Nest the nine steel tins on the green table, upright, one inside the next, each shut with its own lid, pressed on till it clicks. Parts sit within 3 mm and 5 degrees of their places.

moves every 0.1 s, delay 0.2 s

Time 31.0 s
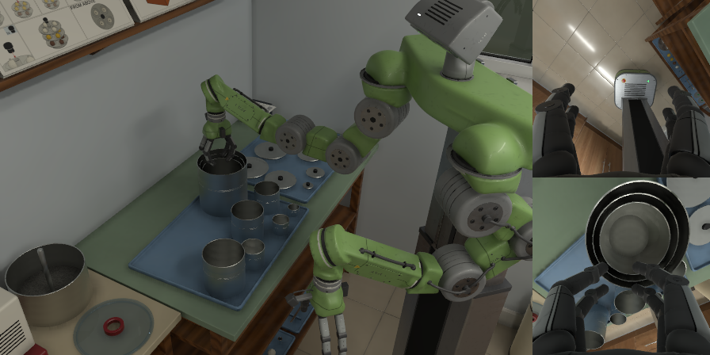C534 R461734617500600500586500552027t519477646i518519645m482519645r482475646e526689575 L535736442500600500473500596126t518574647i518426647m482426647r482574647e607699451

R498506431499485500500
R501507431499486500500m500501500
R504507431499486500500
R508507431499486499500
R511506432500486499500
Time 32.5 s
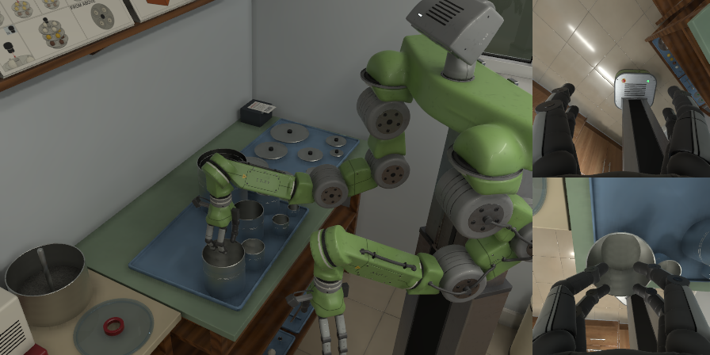C534 R472751532500600500538500592034t519475646i518525647m482525647r482474647e546707542 L535736441500600500473500596126t518574647i518426647m482426647r482574647e607699451

hold
hold
hold
hold
hold
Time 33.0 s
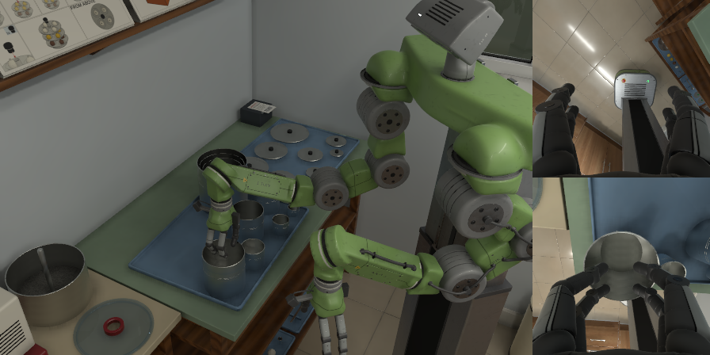C534 R472753532500600500539500592034t519475646i518525647m482525647r482474647e546708542 L535736441500600500473500596126t518574647i518426647m482426647r482574647e607699451

R500500500
R500500501
hold
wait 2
R501504501
R501511501
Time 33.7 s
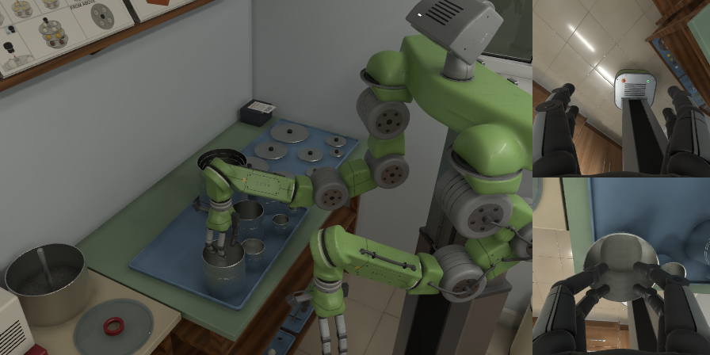C534 R472754532500600500539500592034t519475646i518525647m482525647r482474647e546708542 L535736441500600500473500596126t518574647i518426647m482426647r482574647e607699451

R501519501
R500524501
R501521500500500501500
R501513500
R501507500
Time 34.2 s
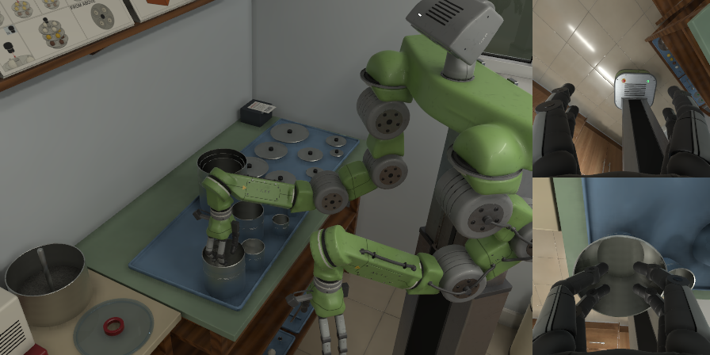C534 R471763532500600500539500592034t519475646i518525647m482525647r482474647e547712542 L535736441500600500473500596126t518574647i518426647m482426647r482574647e607699451

R501503500
hold
hold
hold
Rt500480501i500512501m500512501r500488501
Rt500479502i500514502m500514502r500486502
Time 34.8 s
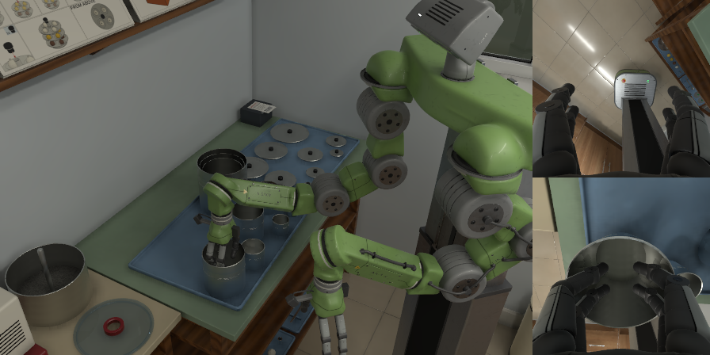C534 R471766532500600500538500592034t519475646i518525647m482525647r482474647e548713542 L535736441500600500473500596126t518574647i518426647m482426647r482574647e607699451

Rt500479500i500514501m500514501r500486501
Rt500481498i500514500m500514500r500486500
Rt500479497i500514500m500514500r500486500
Rt500479497r500486500
R501500500t500479497m500514500r500486500
Rt500479497i500514501r500486500
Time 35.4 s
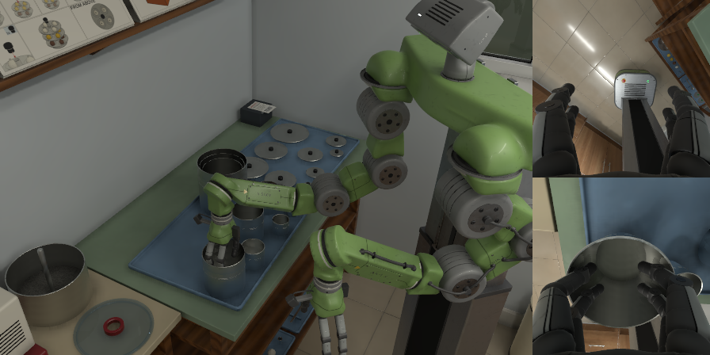C534 R471766532499600500539500592059t518456648i518531648m482532648r482462649e548713542 L535736441500600500473500596126t518574647i518426647m482426647r482574647e607699451

Rt500479497r500486500
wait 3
R501499500
R501497500
R501491500
R501483500
R501470500
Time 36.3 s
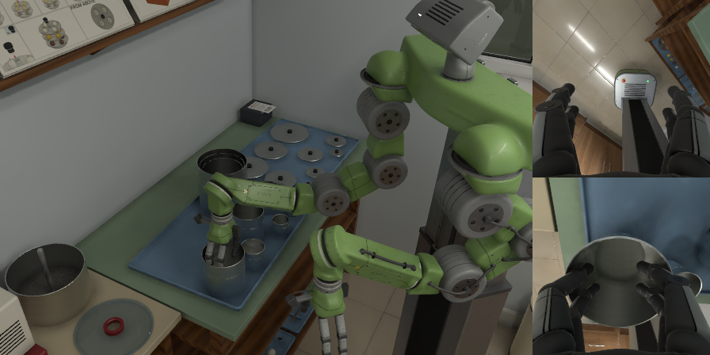C534 R471765532500600500538500592061t518453648i518530649m482530648r482458650e548712542 L535736441500600500473500596126t518574647i518426647m482426647r482574647e607699451

R500460502
R499459505500501500500
R496462509500502500500
R492466519500504499500
R487469530500507499500
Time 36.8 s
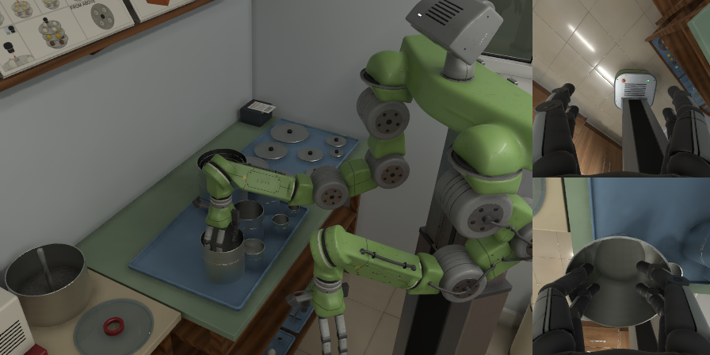C534 R471748534499600500539500592062t518453648i518530649m482530648r482457650e545704542 L535736441500600500473500596126t518574647i518426647m482426647r482574647e607699451

R485471540500509500500
R485472546500510500500
R488473549501510500500
R490474549501510500500
R492474548500510501500
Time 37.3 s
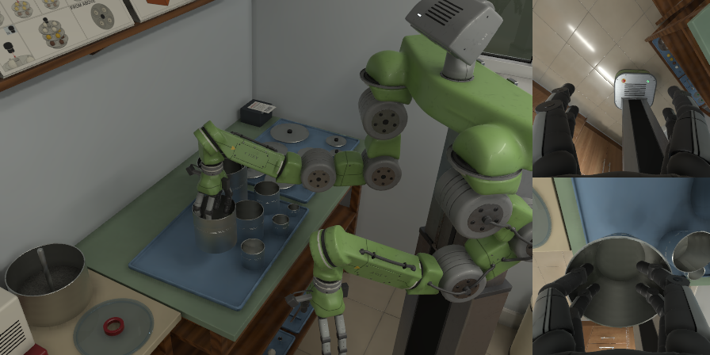C534 R463732553500600499553500585062t518453648i518530649m482530648r482457650e536692550 L535736441500600500473500596126t518574647i518426647m482426647r482574647e607699451

R494473549500510501500
R496475550501510500500
R498476551501510500500
R500479551501511501500e492475523 Le499501500
R502482552501511501500
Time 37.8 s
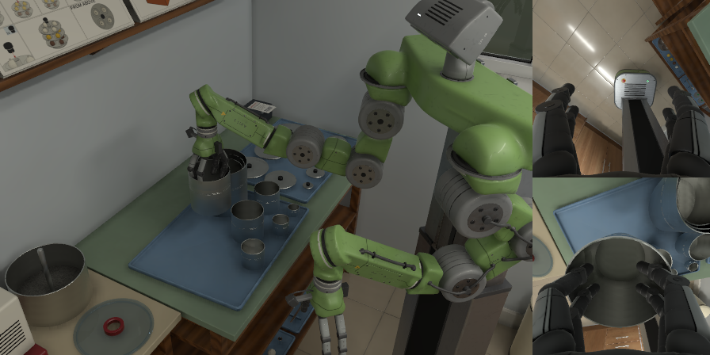C534 R459719581500600499568500573062t518453648i518530649m482530648r482457650e528680562 L535736442500600500473500596126t518574647i518426647m482426647r482574647e607699451

R504485553501512501500
R506488554501512500500
R507489554501512500500
R508491553501513501500
R509494547501512501500
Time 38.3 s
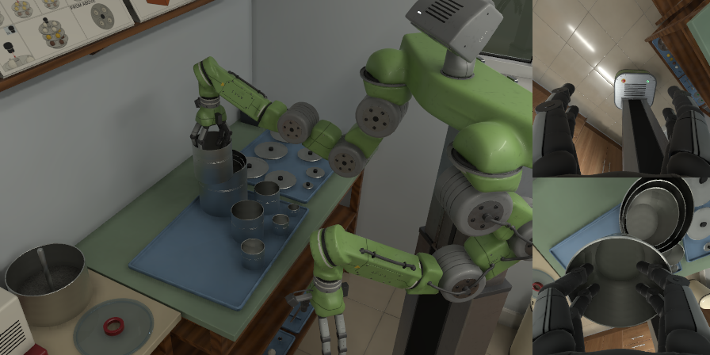C534 R460711610501600500582500557062t518453648i518530649m482530648r482457650e524670577 L535736442500600500473500596126t518574647i518426647m482426647r482574647e607700451

R509497540501511501500
R508505530501508501500
R506512521501506501500
R503514511
R502511504
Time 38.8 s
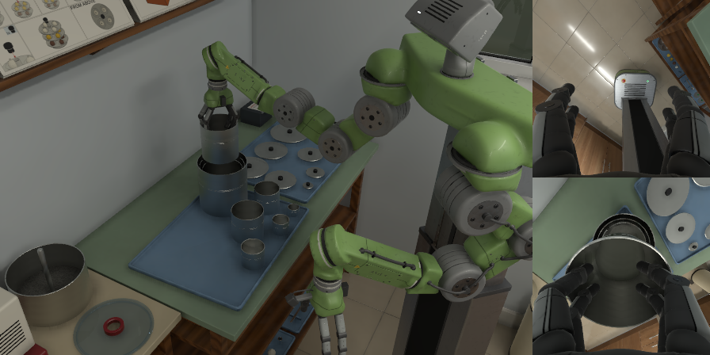C534 R464711633500600500592500539062t518453648i518530649m482530648r482457650e523669588 L535736442500600500473500596126t518574647i518426647m482426647r482574647e607700451

R501506499500500500500
hold
hold
R502498499
hold
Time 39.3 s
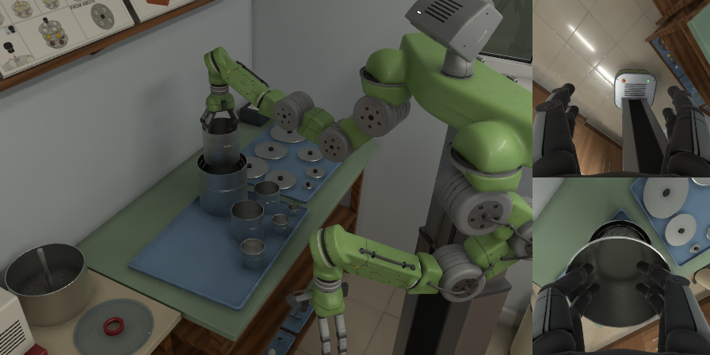C534 R464716635500600500593500538062t518453648i518530649m482530648r482457650e523671589 L535736442500600500473500596126t518574647i518426647m482426647r482574647e607700451

hold
R502498498
hold
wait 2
R502504499501501501500
R501511499
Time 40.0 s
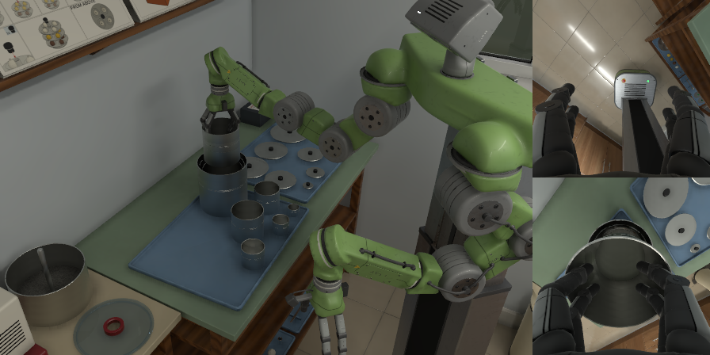C534 R464716635500600500593500538062t518453648i518530649m482530648r482457650e523672588 L535736442500600500473500596126t518574647i518426647m482426647r482574647e607700451

R501517499
R501521499
R502522499
R502520499
R502523500
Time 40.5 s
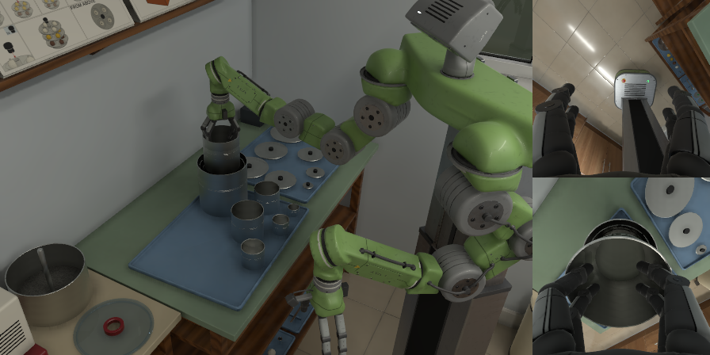C534 R464726635499600500593500537062t518453648i518530649m482530648r482457650e524679588 L535736442500600500473500596126t518574647i518426647m482426647r482574647e607700451

R502528499
R501533499
R501535499
R501536499
R501535500
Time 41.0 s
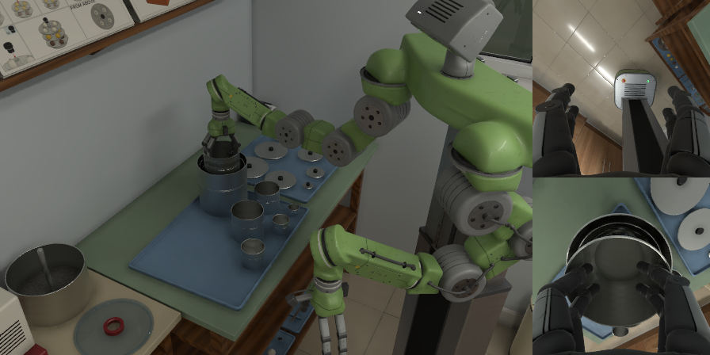C534 R464743635500600500593500537063t518451648i518530650m482530648r482457650e525688587 L535736442500600500473500596126t518574647i518426647m482426647r482574647e607700451

R501533499
R501529499
R501520499
R502511499
R502505499
